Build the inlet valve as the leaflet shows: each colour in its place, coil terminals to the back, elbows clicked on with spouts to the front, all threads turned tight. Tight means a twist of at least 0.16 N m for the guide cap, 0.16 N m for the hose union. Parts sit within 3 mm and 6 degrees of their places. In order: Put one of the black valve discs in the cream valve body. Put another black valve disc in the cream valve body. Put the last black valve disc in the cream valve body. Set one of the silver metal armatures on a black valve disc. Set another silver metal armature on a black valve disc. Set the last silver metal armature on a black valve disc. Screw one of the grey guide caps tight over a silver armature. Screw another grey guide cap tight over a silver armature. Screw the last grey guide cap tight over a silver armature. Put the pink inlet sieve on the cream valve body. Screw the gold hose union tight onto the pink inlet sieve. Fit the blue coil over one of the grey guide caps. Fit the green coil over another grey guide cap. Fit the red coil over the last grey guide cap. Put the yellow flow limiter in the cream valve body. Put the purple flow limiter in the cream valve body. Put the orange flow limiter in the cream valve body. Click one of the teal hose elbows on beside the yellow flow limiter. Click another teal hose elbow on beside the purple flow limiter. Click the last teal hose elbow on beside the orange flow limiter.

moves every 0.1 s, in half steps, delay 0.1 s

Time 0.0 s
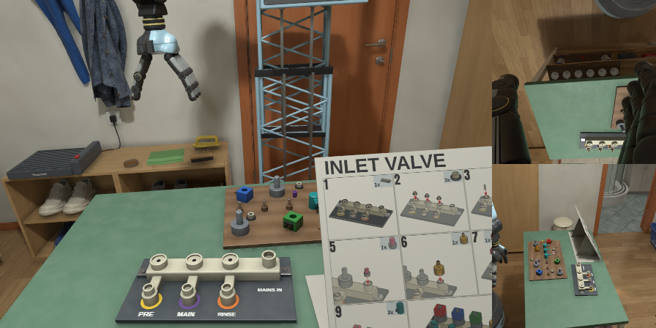C526 R440554496500600500600500490153t500408676i530590678m500590678r470590678e466376529

hold
B505500500
B518500500
B531500500
B536500500
B529500500
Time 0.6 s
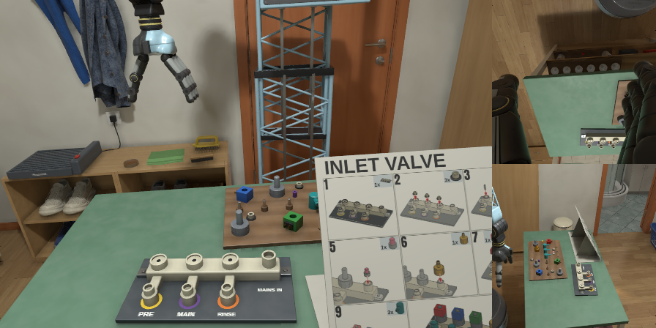C526 R439554487500600500600500490153t500408676i530590678m500590678r470590678e465376522

B514500500
hold
hold
hold
hold
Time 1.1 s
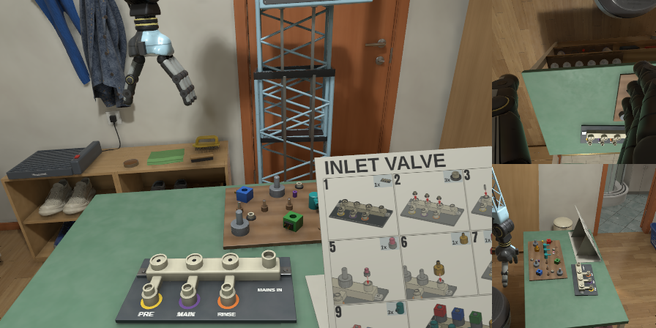C526 R439554482500600500600500490153t500408676i530590678m500590678r470590678e464376514

Ri500502499r500502499
Ri500511495r500511495
Ri500517491r500517491
R500500500i500523487r500523487
Ri500521487r500521487
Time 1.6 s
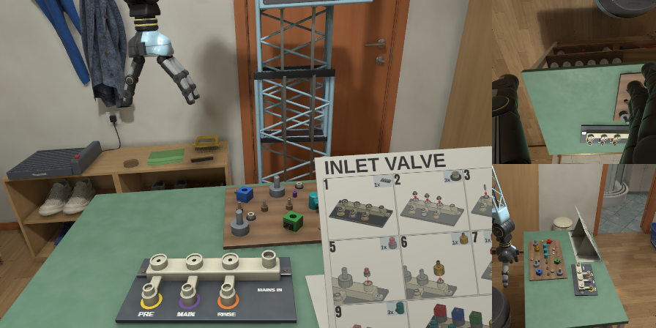C526 R439554481500600500600500490153t500408676i530602672m500590678r470602672e464376514

Ri500518487r500518487
Ri500511491r500511491
hold
Ri500504496r500504496
R509498488500508500500t500504500i500503497m500497500r500503497
R524494469502524499500t500507500m500493500
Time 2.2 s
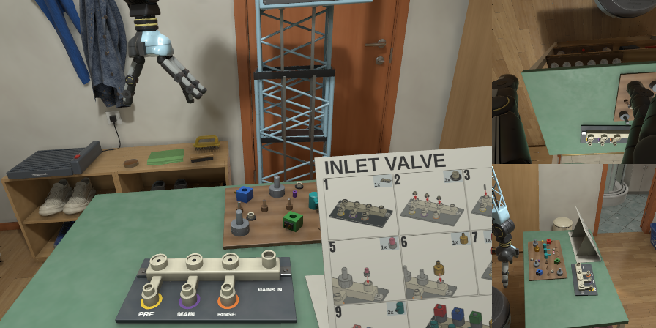C526 R439554481500600500600500490153t500407676i530622660m500590678r470622660e464376515

R542490447503540500500t500510500m500491500
R559488429504550499500t500510499m500490499
R567486420504552499500t500510499m500490499
R567486417503548498500t500508500m500490500
R567486417503544498500t500507500m500490500
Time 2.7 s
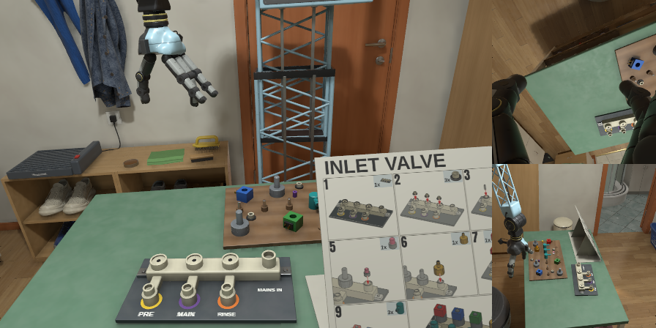C526 R451551467501600502589500455133t500421676i530621660m500576678r470621660e476374501

R567484417503540498500t500506500m500489500
R566484416502536499500t500507500m500488500
R567486417502534499500t500507500m500489500
R567486417500532497500t500508500m500495500
R567486417500532497500t500508500m500496500
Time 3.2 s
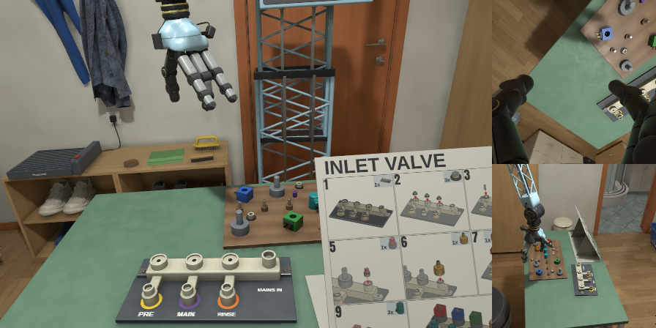C526 R469547444504600504566500425107t500430676i530621660m500560678r470621660e494374486

R567486417500532497500t500509500e565506457
R569488416502530499500t500499500e565510457
R569488419502530499500t500507500i500502498m500483499r500502498e560512463
R569488419500530497500t500499499i500504497m500499500r500504497e557512466
R566486419500530497500t500503499
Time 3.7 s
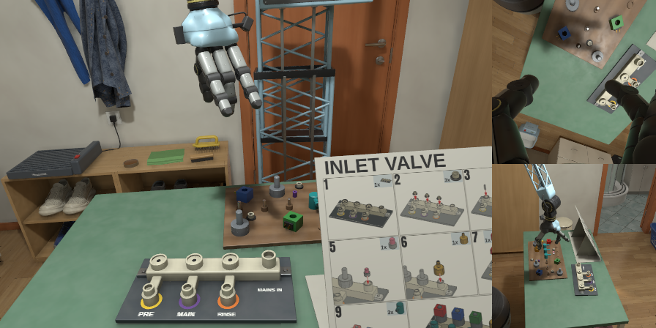C526 R488544422506600504540501408093t500437676i530621660m500553678r470621660e511376475

R566486416499528498500t500503500m500501500
R567490417499528498500m500504500
R567490417500530497500t500503500
R567488417500530497500
R567488417499528498500
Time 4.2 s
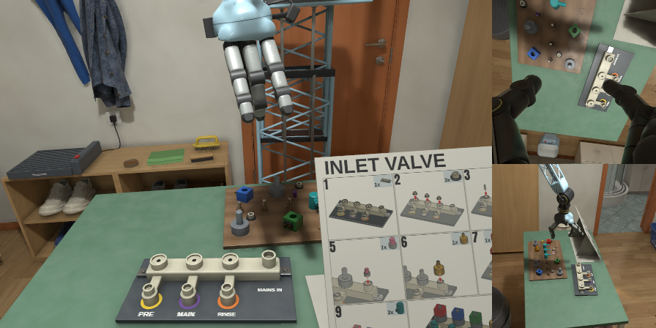C526 R506540399509600502513501401090t500441676i530625657m500554678r470625657e526381466

R567488417498528497500
R569490419498530497500
R566492419499532498500
R567490417499532498500
R569492419499532498500
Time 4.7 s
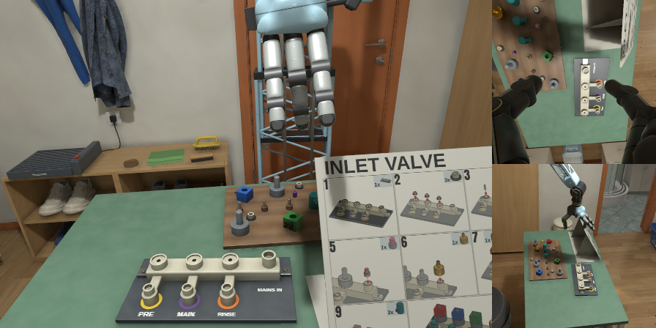C526 R524538377511599499484501401090t500442676i530625657m500556678r470625657e540389459

R566492419498532497500
R567494417496534498500
R567494417496536498500
R570496418498538497500
R567496417498542497500
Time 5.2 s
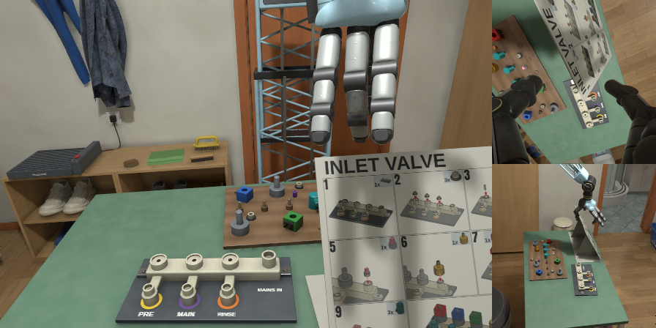C526 R543536355512599495453501412090t500442676i530625657m500556678r470625657e553401452

R566502419496546498500
R566504419496552498500
R564512425496556498500
R552524440493556498500
R533524461494542499500
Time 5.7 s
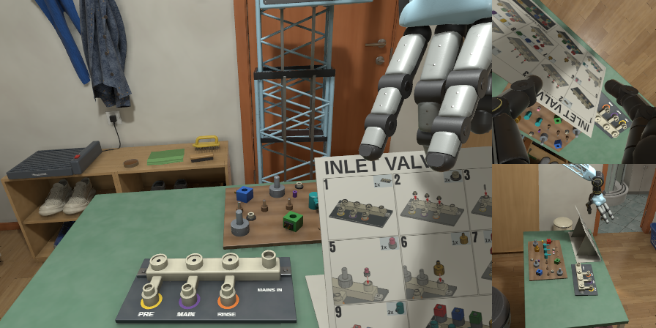C526 R561536333509599489419501442090t500442676i530625657m500556678r470625657e565420446

R513512485496520498500
R499502496
Re507498502
hold
hold
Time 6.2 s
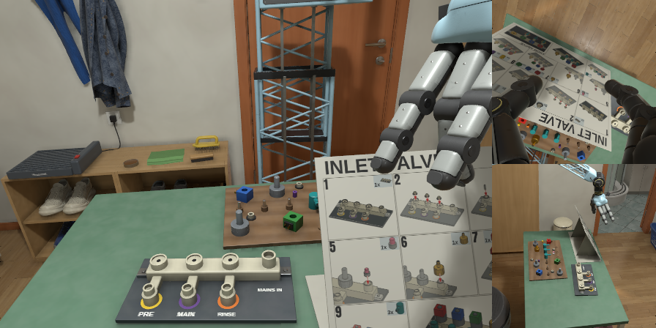C526 R565539327508599485409501459090t500442676i530625657m500556678r470625657e569427445

hold
hold
hold
R498498501
R497498500
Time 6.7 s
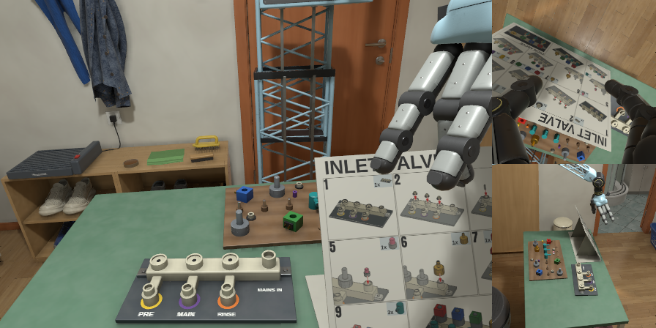C526 R565540327508598484409501459090t500442676i530625657m500556678r470625657e569427445

hold
hold
hold
R484494522501506502500t500502500m500498500
R467488546502512503500t500505500m500495500
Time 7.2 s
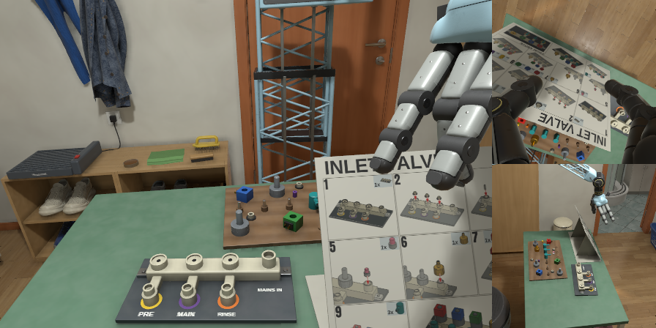C526 R565539327508598484409501458090t500442676i530625657m500556678r470625657e569427445

R451478568505514504500t500508500m500491500
R441476581505514504500t500511495m500489495
R435476586505514504500t500512491m500488490
R435474589507514502500t500512487m500489486
R436474587507512502500t500511486m500490487
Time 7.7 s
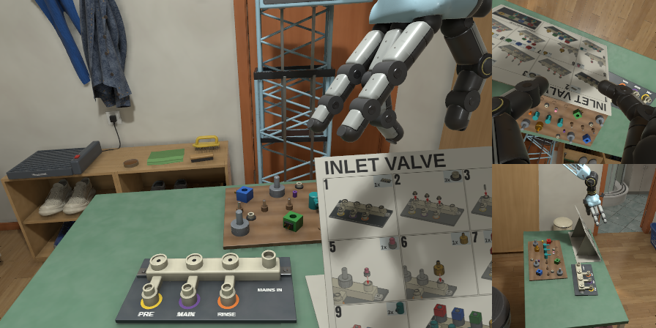C526 R551535345503599486405499470066t500454672i530625657m500543673r470625657e571406452

R436476587507512502500t500510490m500491492
R435476589505510504500m500490496
R433476590505510504500m500491499
R435476589507510502500t500502499m500490499
R433478587507510502500t500503501m500495500
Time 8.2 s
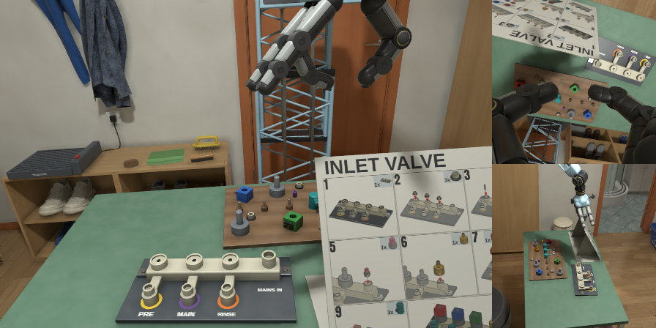C526 R534528369500599490402498480036t500468657i530625657m500527660r470625657e567387461

R433478587506512501500t500505502m500495500
R435478589506512501500t500506501m500496500e483458531
R435478589507510502500t500505500
R436480587507512502500t500504500
R433482587507514502500t500504500
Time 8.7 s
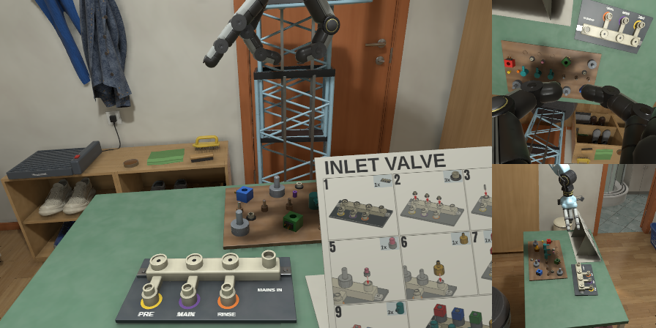C526 R517522393499600494401498490023t500473658i530625657m500519660r470625657e561374470

R435484586508514501500t500504500
R442490575508516501500t500501499m500498499
R453498560507516502500t500504497i500495504m500492496r500495504
R473502534506510501500t500502499i500500499m500501500r500500499
Rt500502500i500501499m500502501r500501499
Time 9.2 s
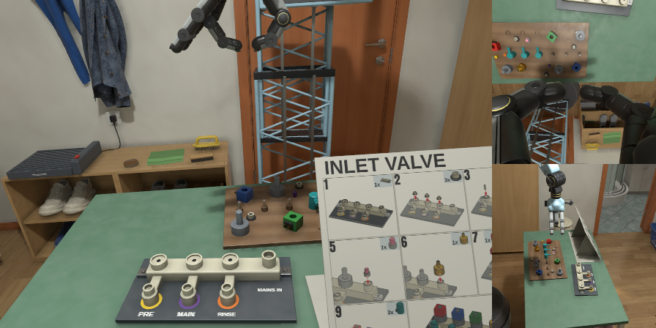C526 R501519414497600499400497504016t500478657i530624658m500516659r470624658e556366476

R500500500
R502500499501500502500m500502501
hold
hold
hold
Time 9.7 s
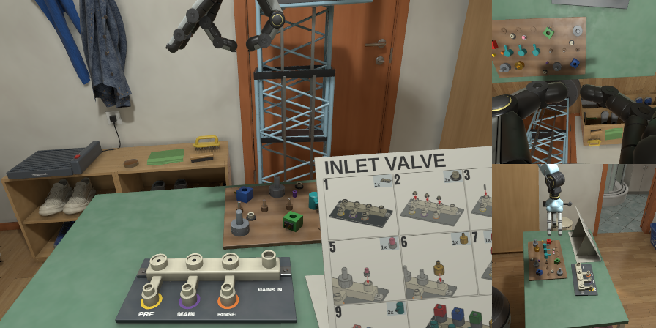C526 R500519415497600500400496506016t500479657i530625657m500518660r470625657e556367476

hold
R501500502
R503500500
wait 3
R498502501
R500508500e502508499
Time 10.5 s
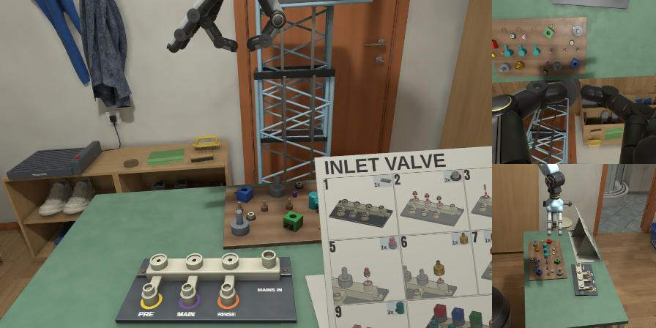C526 R500519415496600501400496506016t500479657i530625657m500518660r470625657e556367476

R500518500e502518499
R500526500e501526502
R500532500e501534502
R500540500e500540500
R500548500e498544497
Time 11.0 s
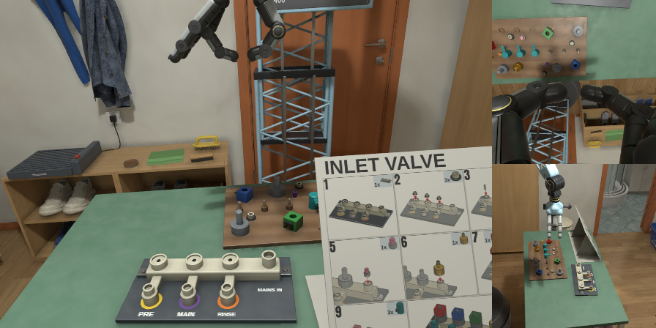C526 R500525415496600501400496506016t500479657i530625657m500518660r470625657e556372476

R498552501e498546494
R498546501e500544497
R500544500e500542500
R503542500e500542500
R500538500e501540502
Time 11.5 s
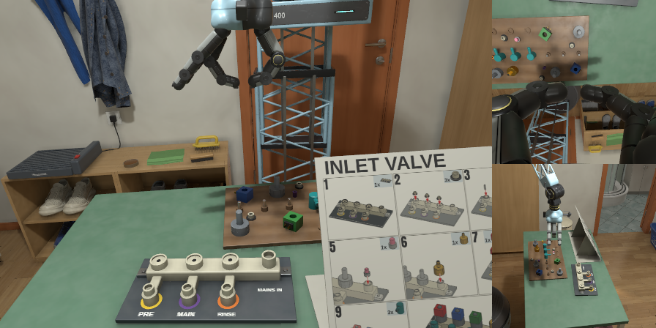C526 R500537416496600501400496506016t500479657i530625657m500518660r470625657e556384475

R500538500e501540502
R500542500e500542500
R500542500e500542500
R500542500e500542500
R500540500e500540500
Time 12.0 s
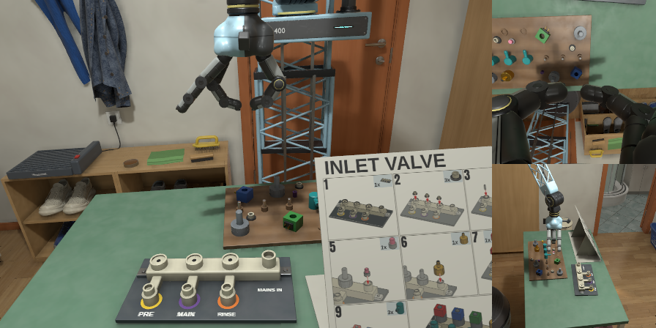C526 R500549415496600501400496506016t500479657i530625657m500518660r470625657e556396475

R500540500e500540500
R500538500e500540503
R498540501e500542503
R498542501e500544500
R500544500e499544498
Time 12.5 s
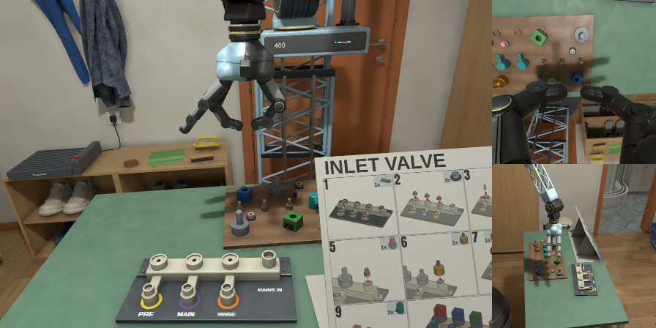C526 R500560415496600501400496506016t500479657i530625657m500518660r470625657e556407475

R502544499e499542498
R500540500e500540500
R498538501e501540502
R500542500e501542502
R500544500e500544500
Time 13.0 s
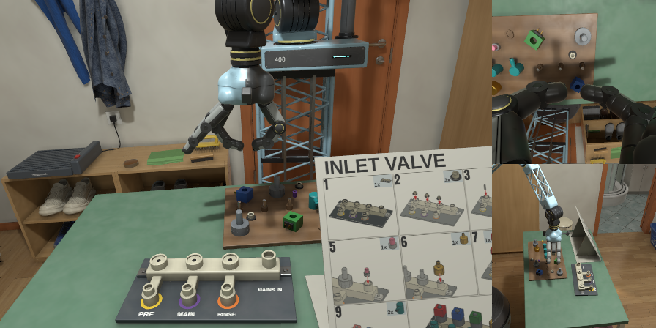C526 R500571415496600501400496506016t500479657i530625657m500518660r470625657e556418475

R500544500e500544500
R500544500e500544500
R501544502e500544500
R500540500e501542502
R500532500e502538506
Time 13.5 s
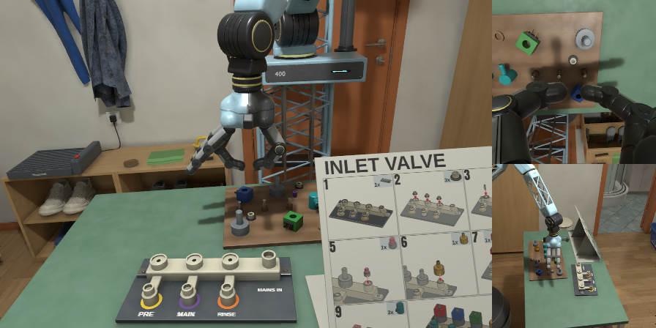C526 R500583416496600501400496506016t500479657i530625657m500518660r470625657e556430475

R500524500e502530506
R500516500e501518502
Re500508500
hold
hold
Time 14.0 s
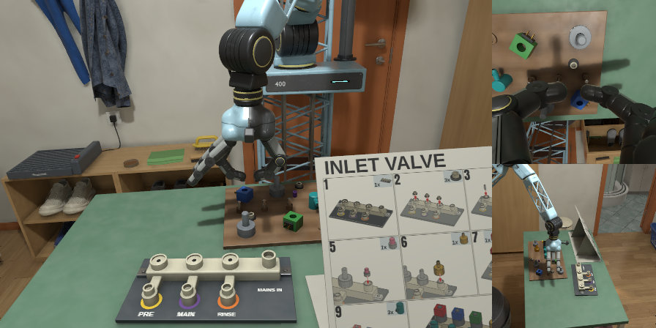C526 R500589415496600501400496506016t500479657i530625657m500518660r470625657e556437476

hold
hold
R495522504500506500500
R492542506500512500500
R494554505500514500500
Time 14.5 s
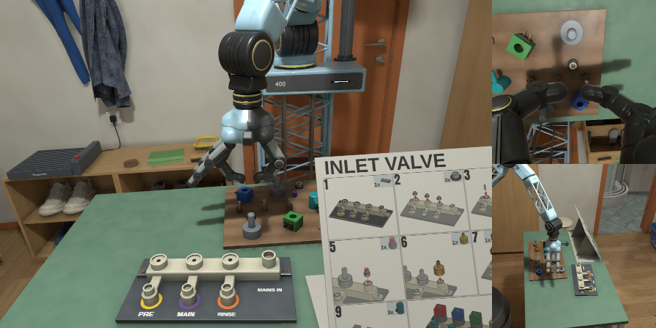C526 R499592416496600501400496509016t500479657i530625657m500518660r470625657e556438475

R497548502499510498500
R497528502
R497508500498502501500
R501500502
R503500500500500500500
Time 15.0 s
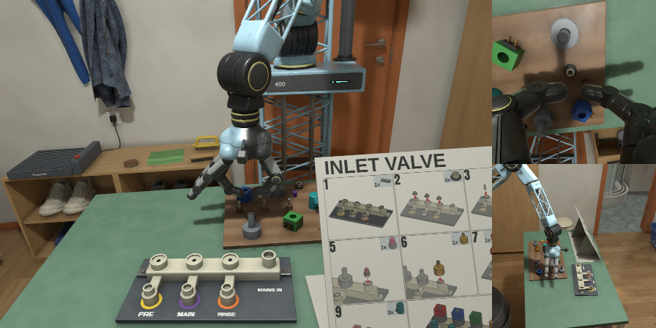C526 R499600416497600500401497515016t500479657i530625657m500518660r470625657e554443470

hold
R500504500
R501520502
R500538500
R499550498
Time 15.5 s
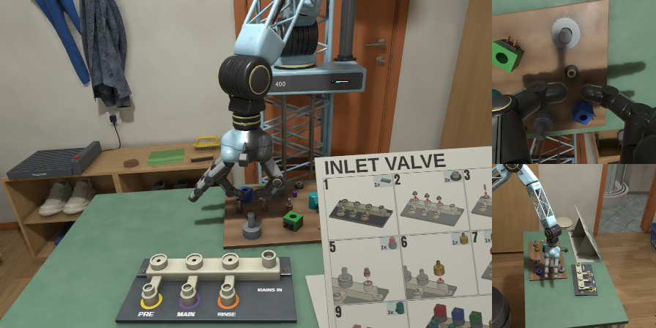C526 R499603417497600501401497515016t500479657i530625657m500518660r470625657e554444469

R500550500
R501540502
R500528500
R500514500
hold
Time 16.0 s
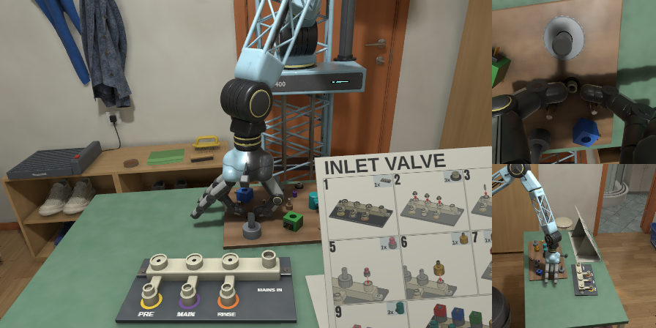C526 R499613416497600501401497515016t500479657i530625657m500518660r470625657e551450464

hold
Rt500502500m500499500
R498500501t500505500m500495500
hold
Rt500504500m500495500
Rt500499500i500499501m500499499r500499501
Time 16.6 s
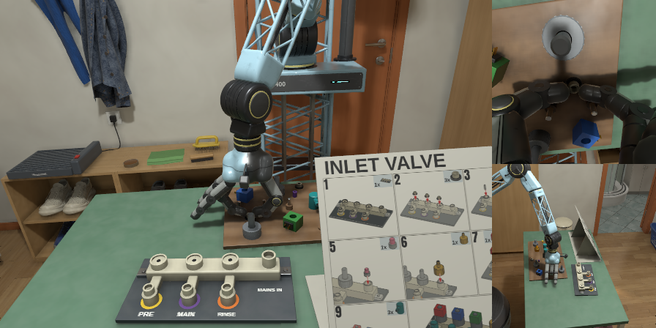C526 R499613416497600501401497515010t500482658i530625657m500516660r470625657e550451464

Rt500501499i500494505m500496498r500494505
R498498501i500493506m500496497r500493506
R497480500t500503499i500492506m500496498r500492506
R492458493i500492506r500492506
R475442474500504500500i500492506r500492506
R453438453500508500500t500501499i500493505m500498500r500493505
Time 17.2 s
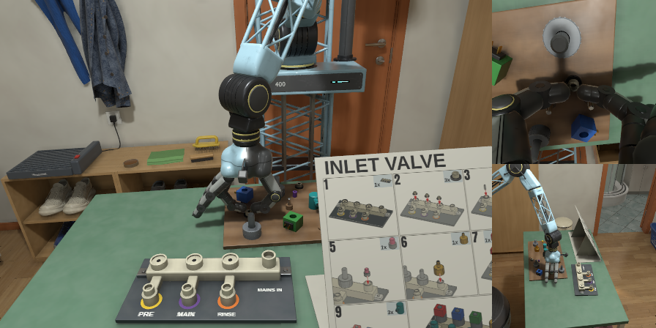C526 R498609416497600500401497515008t500483658i530616664m500514659r470616664e551448466

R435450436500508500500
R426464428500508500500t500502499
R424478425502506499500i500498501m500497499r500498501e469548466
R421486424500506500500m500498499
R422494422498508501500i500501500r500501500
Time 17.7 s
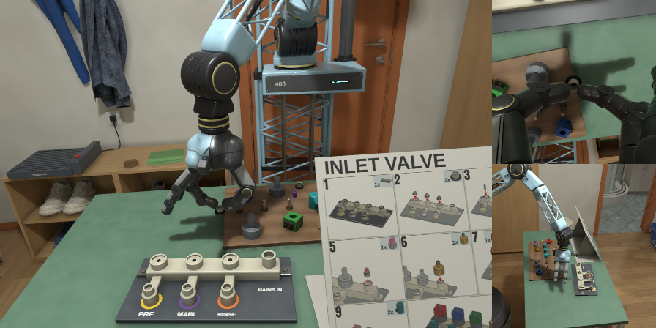C526 R481597399497600501402497522008t500483658i530609669m500514660r470609669e546453462

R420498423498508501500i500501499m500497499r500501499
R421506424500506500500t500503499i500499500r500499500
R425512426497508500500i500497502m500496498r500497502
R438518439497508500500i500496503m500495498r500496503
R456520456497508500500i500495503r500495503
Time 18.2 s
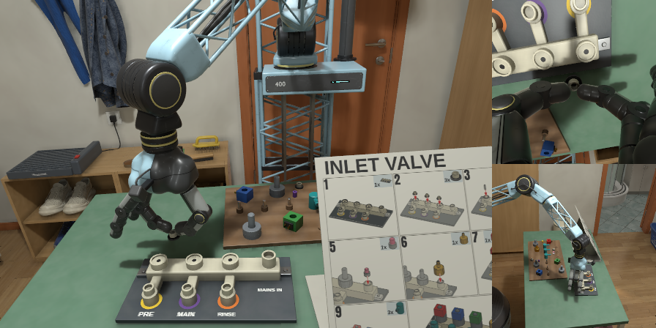C526 R460597379497600502404497529008t500483658i530608669m500514660r470608669e531473452

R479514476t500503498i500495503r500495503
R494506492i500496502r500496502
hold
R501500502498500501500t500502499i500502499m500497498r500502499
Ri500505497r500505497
